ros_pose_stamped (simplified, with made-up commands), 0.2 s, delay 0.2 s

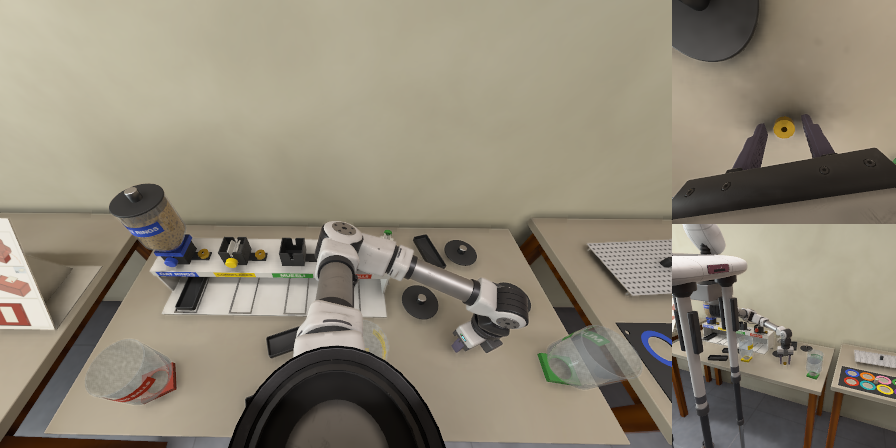R 462 -342 17, -1 0 -100, 38 -93 0, 48. Base. Head 1 49. Camera 248 1 735, 66 1 -75, 1 -100 0
pose: {position: {x: 0.4620, y: -0.3422, z: 0.0173}, orientation: {x: -0.982, y: -0.191, z: 0.003, w: 0.000}}
gripper: {position: 0.0484}
base: {forward: 0.0000, left: 0.0000, turn_left: 0.000}
head: {pan: 0.009, tilt: 0.848}

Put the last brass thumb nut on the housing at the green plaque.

pose: {position: {x: 0.4621, y: -0.3421, z: 0.0174}, orientation: {x: -0.982, y: -0.191, z: 0.003, w: 0.000}}
gripper: {position: 0.0165}
base: {forward: -0.0001, left: 0.0000, turn_left: 0.000}
